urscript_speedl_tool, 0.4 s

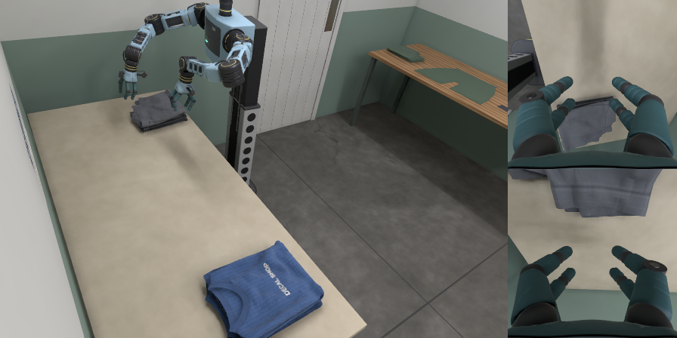R -560 964 1678, -21 97 -14, 59 1 -81, 53, tips 18 -35 131, 19 34 131, -19 34 131, -19 -35 131. L -252 918 1531, -15 98 -9, -83 -17 -53, 53, tips 19 35 132, 19 -35 132, -19 -34 131, -19 35 131. Base. Camera 1148, 7 64 77, 99 -12 0

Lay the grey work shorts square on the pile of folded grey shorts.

speedl(in_tool([0.098, -0.056, -0.064, 0.00, 0.10, 0.00]), a=5) # right
rq_move(107) # right
set_thumb([0.000, -0.010, 0.000]) # right
set_index([0.000, 0.012, 0.000]) # right
set_middle([0.000, 0.012, 0.000]) # right
set_ring([0.000, -0.011, 0.000]) # right
speedl(in_tool([0.000, 0.000, 0.000, 0.00, 0.00, 0.00]), a=5) # left
rq_move(106) # left
set_thumb([0.000, 0.010, 0.000]) # left
set_index([0.000, -0.012, 0.000]) # left
set_middle([0.000, -0.012, 0.000]) # left
set_ring([0.000, 0.009, 0.000]) # left
set_base([0.000, 0.000, 0.000])
